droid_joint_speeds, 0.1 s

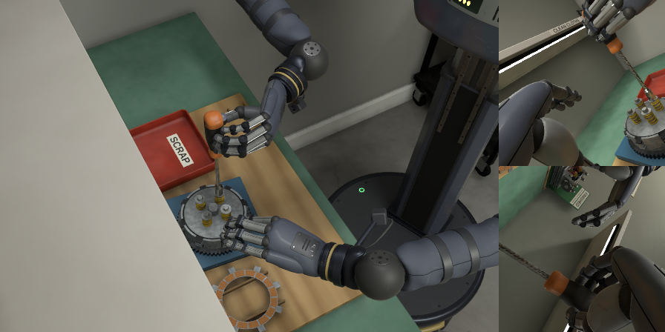R joints 43 58 -80 129 -37 -71 7, 531 -243 278, 80 -60 -5, 60 80 -4, 31, tips 15 25 124, 21 71 125, 4 72 125, -13 71 122, -28 70 109. L joints 45 10 -46 63 103 -45 -71, 610 -91 184, 15 -60 -78, -19 76 -62, 96, tips 15 12 123, 21 -106 124, 4 -106 125, -13 -107 122, -28 -104 102. Torso joints 858. Base. Camera 999 203 1117, -44 -36 -82, -63 78 0

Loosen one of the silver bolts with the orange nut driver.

[-0.06, -0.03, 0.02, -0.09, -0.34, 0.01, 0.17, 0.69, 0.000, 0.000, 0.000, 0.000, 0.000, 0.000, 0.000, 0.000, 0.000, 0.000, 0.000, 0.000, 0.000, 0.000, 0.000, 0.00, 0.00, 0.00, 0.01, 0.00, 0.00, 0.00, 0.00, 0.000, 0.000, 0.000, 0.000, 0.000, 0.000, 0.000, 0.000, 0.000, 0.000, 0.000, 0.000, 0.000, 0.000, 0.000, 0.000, 0.000, 0.000, 0.00]
